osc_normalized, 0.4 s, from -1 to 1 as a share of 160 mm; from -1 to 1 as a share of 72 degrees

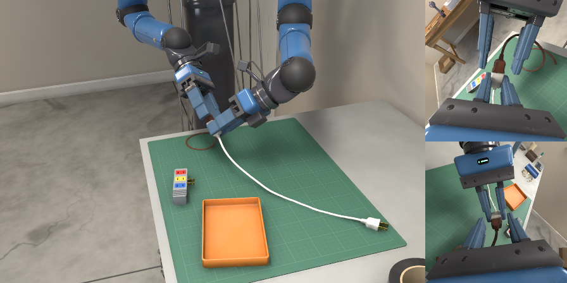R 418 -141 123, 81 15 -57, 52 -63 57, 48. L 451 -134 101, -26 -76 -59, -53 63 -57, 24. Base. Camera 1282 -339 589, -83 19 -52, 26 97 -5

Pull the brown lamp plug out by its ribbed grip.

[0.022, 0.007, -0.017, 0.000, 0.000, 0.000, -0.03, 0.000, 0.000, 0.000, 0.000, 0.000, 0.000, 0.99, 0.000, 0.000, 0.000]
